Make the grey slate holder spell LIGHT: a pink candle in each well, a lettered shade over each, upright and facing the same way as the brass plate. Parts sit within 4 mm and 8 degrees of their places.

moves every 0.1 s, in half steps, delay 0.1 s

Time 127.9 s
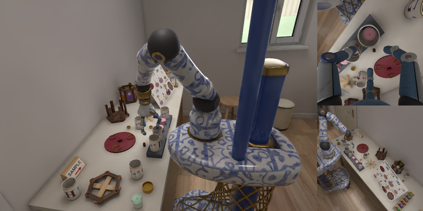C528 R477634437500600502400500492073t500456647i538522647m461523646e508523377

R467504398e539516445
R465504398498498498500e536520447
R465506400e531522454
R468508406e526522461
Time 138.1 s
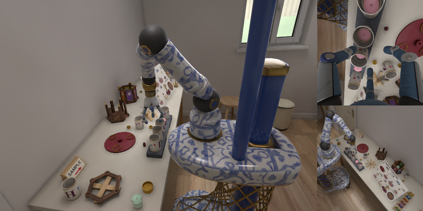C528 R481633461500600499410500544073t500455647i538522647m461522646e497521398

R429502427498496500500e505516446
R427502425498496500500e504520449
R427502425500496500500e502522451
R429502427500496500500e499522458
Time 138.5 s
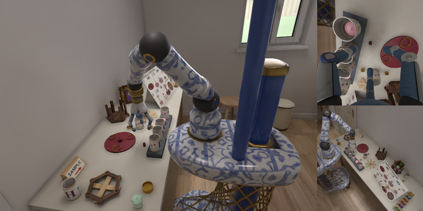C528 R464634444500600500409501542073t500455647i538522647m461522646e498525385

R429502427498496500500e498524462
R429502427498496500500e496526464
R429502429498496502500e493528469
R427502427498496502500
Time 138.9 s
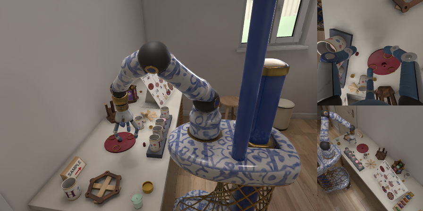C528 R448634428501600500408501539073t500455647i538522647m461522646e496532377

R427502427500496500500
R429502429500496500500
R427502427498496502500e483536481
R427502429498496502500e479540483
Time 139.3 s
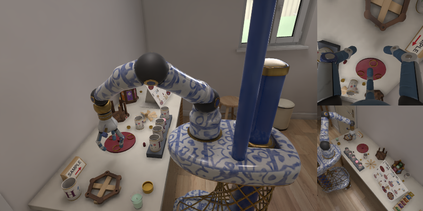C528 R432635412501600500407501536073t500455647i538522647m461522646e493539372

R427502429e476540490
R427500429498496502500e473542494
R427500429498496502500
R428502431500496502500
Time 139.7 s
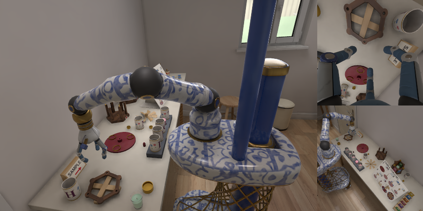C528 R415635395501600500406501533073t500455647i538522647m461522646e487549370

R428502435
R433504440498498500500
R443510451498498500500
R455518463498498502500
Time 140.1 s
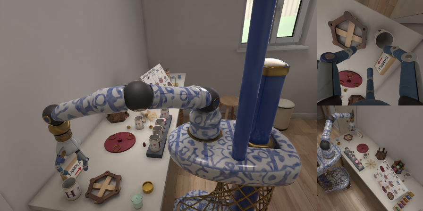C528 R401636380501600501405501531073t500455647i538522647m461522646e479561374

R472524476
R484526489
R491520495
R494516501
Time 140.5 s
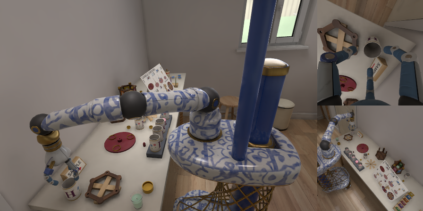C528 R395641375501600500405500530073t500455647i538522647m461522646e475567376

hold
R500502500
hold
hold
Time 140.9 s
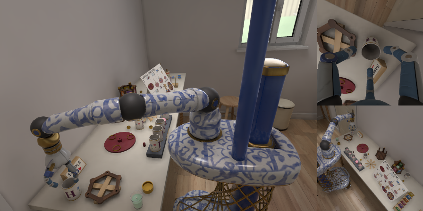C528 R395643375500600500405500530073t500455647i538522647m461522646e475568376

hold
R498508500500498500500t500502500i498499500m502499500
R498520498500496500500t500506499i493496499m507496499
R498532500t500502500i498499500m502499500
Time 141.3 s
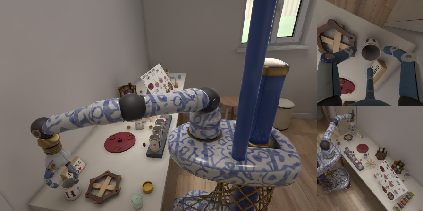C528 R394645375500600500404500529069t500457647i537521647m463521646e474569377

R500538500500498500500e499526494
R500532500
R500524500
R500512500
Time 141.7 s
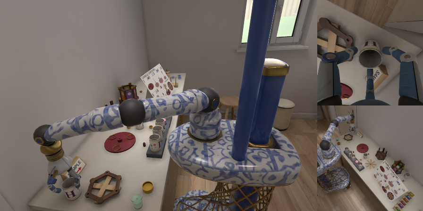C528 R394652375500600500404500528067t500458647i536521647m464521646e474574376

R500504500
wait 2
Rt500503500i498499500m502499500
Rt500505500i496497500m504498500
Rt500505500
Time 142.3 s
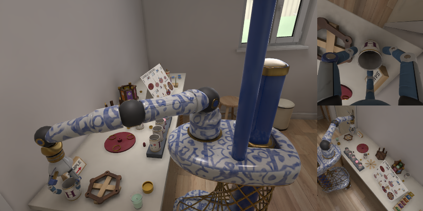C528 R394653375500600500404500528066t500459647i535521647m464521646e474574376

Rt500505500i496497500m504498500
Rt500505500i495498500m504498500
Rt500505500i495498500m504497500
Rt500502500i499499500m504497500
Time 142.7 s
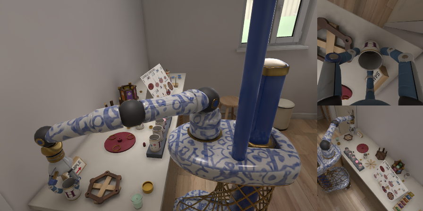C528 R394653375500600500404500528055t500465647i531518647m468518647e474574376

Rt500503499i496497499m504498499
Rt500506498i492495497m508496497
Rt500507498i490495497m508495497
Ri491495497
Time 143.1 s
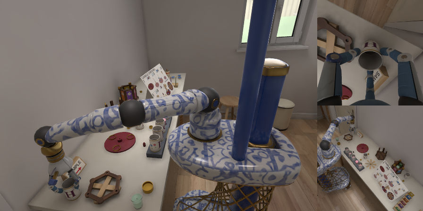C528 R394653375500600500404500528053t500466647i530517647m470518646e474574376

R500490500
R500476502m508496498
R503460504
R507446505498498500500
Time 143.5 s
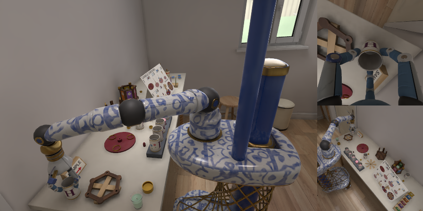C528 R394649375500600500404500528053t500466647i530517646m470517646e474571376

R515432516500494500500
R525424530500492500500
R540430544500488500500
R552442558500484500500e542430485
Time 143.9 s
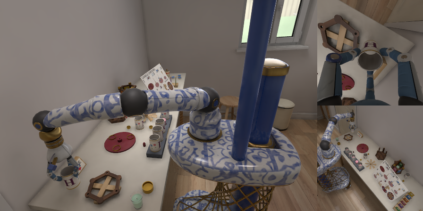C528 R398634380500600499403500524053t500466647i530517646m470518646e480557374

R560460569500480500500e542436487
R565476574502478500500
R568486578502478500500
R568492578502478498500
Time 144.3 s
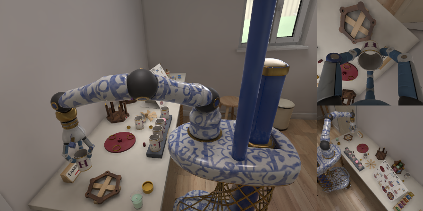C528 R412626395499600499400499509053t500466647i530517646m470518646e489542373

R566494578502478498500
R568494580502478500500e526456520
R568494580502478500500e524460520
R568492580502478500500e521460529
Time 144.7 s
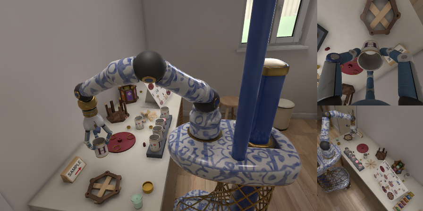C528 R427625412499600500400499492053t500466647i530517646m470518646e495532378

R566492580500478498500e520460533
R566492580500478500500e518462537
R566492580502478500500
R566492580502478500500
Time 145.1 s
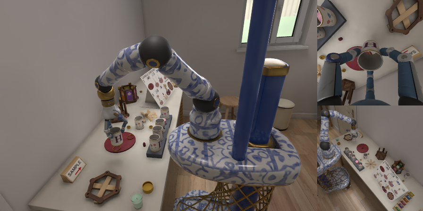C528 R442624430499600499403499476053t500466647i530517646m470518646e500523387

R566492582502478500500
R566492580502480500500e517472544
R566492578502480500500e515476544
R566492580502478500500e516478548
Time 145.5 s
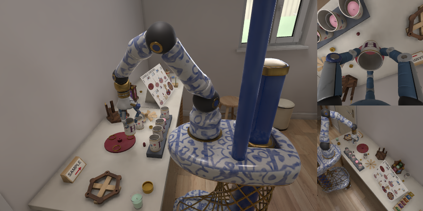C528 R457622447499600499408499460053t500466647i530517646m470518646e504515398

R566492580502478500500e515480550
R566492580502478500500e515482550
R566492580502478500500e513486551
R566494582502478500500e513490551
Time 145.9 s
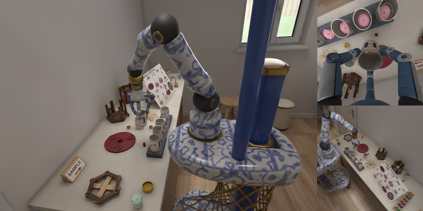C528 R472621464499600500416499445053t500466647i530517646m470518646e508511409

R566494580502480500500e509494551
R566496578502480500500e504496550
R561498575502480500500e502500548
R559502571502480500500e498504549
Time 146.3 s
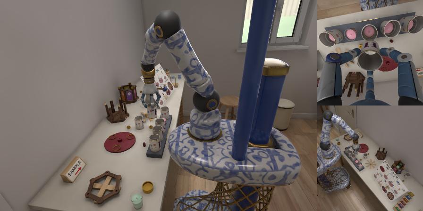C528 R487620482499600500426499432053t500466647i530517646m470518646e510510421

R546514557500484500500e491508542
R536524543500488500500e484512537
R520528525502494500500
R508530511502498500500
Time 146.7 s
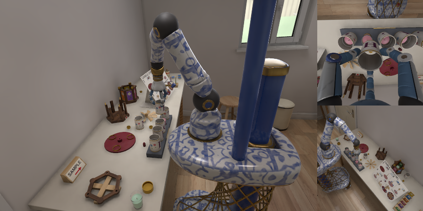C528 R497623493500600499434499425053t500466647i530517646m470518646e507512429

R503524504
R500516502
hold
hold
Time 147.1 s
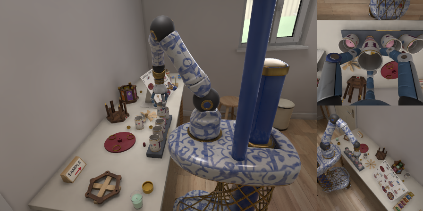C528 R498628494500600500435500424053t500466647i530517646m470518646e505514431

R500500500
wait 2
R502504500502500498500
R504508497506500497500
R503514495505500495500
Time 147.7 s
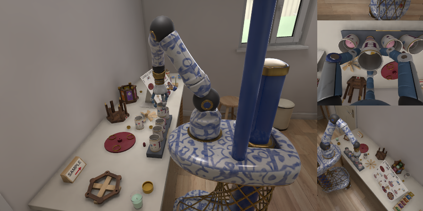C528 R498629494501600501435501424053t500466647i530517646m470518646e505514431

R502520498503500495500
R500526500
R500532500
R500538500
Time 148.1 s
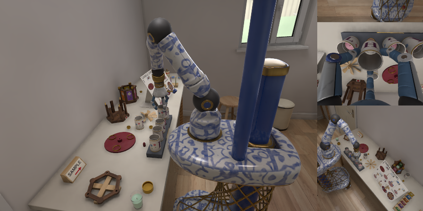C528 R498634493503600503435505424053t500466647i530517646m470518646e501516432

R500542498
R500540498
R500532500t500507498i493495498m507495498
R500524500
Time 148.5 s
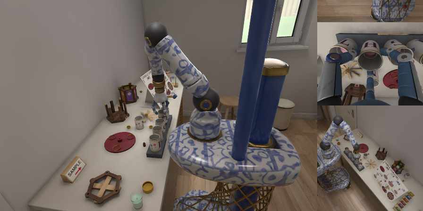C528 R498643493503600503435505424053t500466647i530517646m470518646e498520437

R500514500
R500508500
R500504500
hold
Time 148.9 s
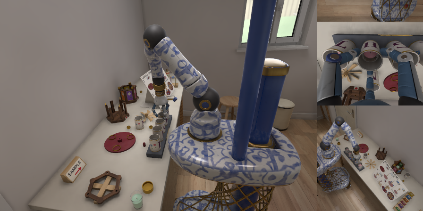C528 R498646493503600503435505424052t500466646i530517646m470517646e497521438

R500500500
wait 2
Rt500503499i496498499m504498499
Rt500500501i499500500m501500500
Rt500499500i501500500m499500500
Rt500499500i501501500m498501500
Rt500498499i502501500m498501500
Rt500497500i503501500m498501500
Rt500493500i506503500m495503500
Ri505503500
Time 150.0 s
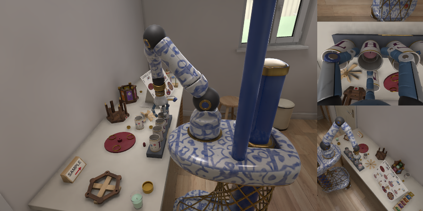C528 R498646493503600503435505424061t500461647i534519646m466519646e497521438

hold
hold
hold
hold
R500490500t500494500i505503500m495503500e499498492
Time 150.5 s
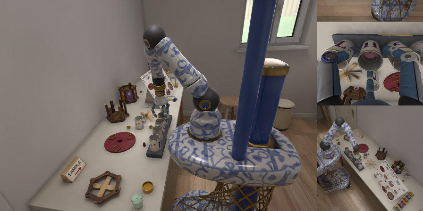C528 R498646493503600504435505424069t500457647i537521646m463521646e497521438

R500478500t500489500i510506500m491506500e504492485
R502464498t500488500i510507500m490506500e514484477
R505452495i507505500e525476469
R511438484e538466461
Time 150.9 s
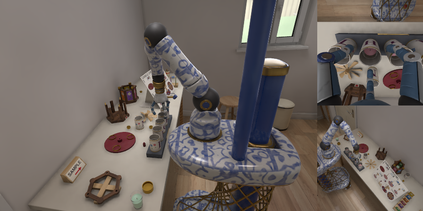C528 R499638493503600504435505424092t500446647i547527647m454527646e500518434

R520430472498500502500e555456452
R530432459
R533440454496500501500
R529452457496500501500
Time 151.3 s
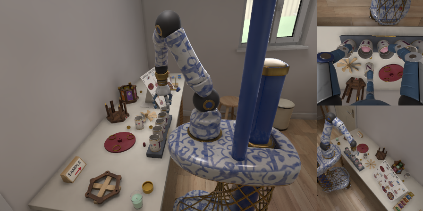C528 R504624484501600502435502424094t500445647i548528647m453528646e516508423

R526460463e585472476
R521470470498500500500e575480485
R514478477
R510486486498500498500
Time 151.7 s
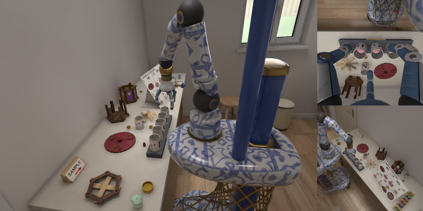C528 R508617478499600501435500424094t500445647i548528647m452528646e533503419

R506490489
R503494493
hold
hold
